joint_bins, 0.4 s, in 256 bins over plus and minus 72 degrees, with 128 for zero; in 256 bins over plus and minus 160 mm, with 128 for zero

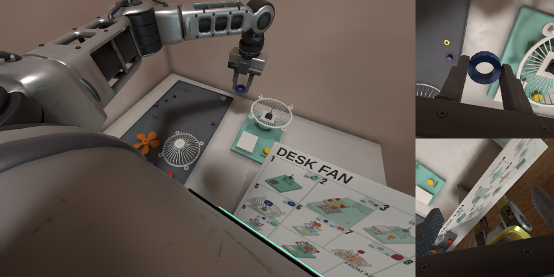R joints 157 56 -121 107 -49 107 -97, 325 -270 456, 0 0 -100, -58 -82 0, 110. L joints 87 29 -88 72 86 -90 50, 545 168 178, 1 1 -100, 11 -99 0, 38. Torso joints 432. Base. Head 32 57. Camera 99 37 511, 46 29 -84, 53 -85 0

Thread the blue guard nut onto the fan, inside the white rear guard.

128 128 128 128 128 128 128 255 131 106 128 115 129 126 209 0 128 128 128 128 128 128
